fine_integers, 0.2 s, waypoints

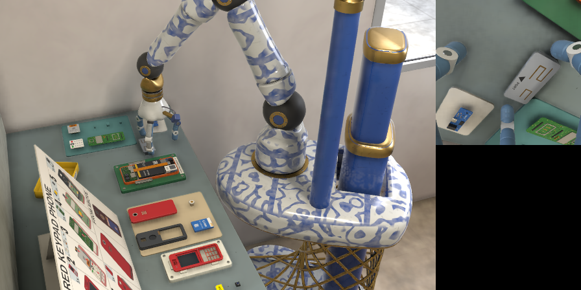R 437 -46 22, 0 0 -100, 86 52 0, 99, tips 0 -56 147, 50 28 147, -52 28 146. Base. Camera -25 1241 1000, 17 -79 -59, -98 -21 0
43685,-4579,2198,-15404,-27347,-39,9877,0,-5609,14683,4993,2750,14653,-5183,2829,14630,0,0,0

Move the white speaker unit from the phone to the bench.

43435,-4237,3927,-15344,-27518,-25,9638,0,-5629,14681,4787,2712,14654,-4936,2824,14632,3,-9,0
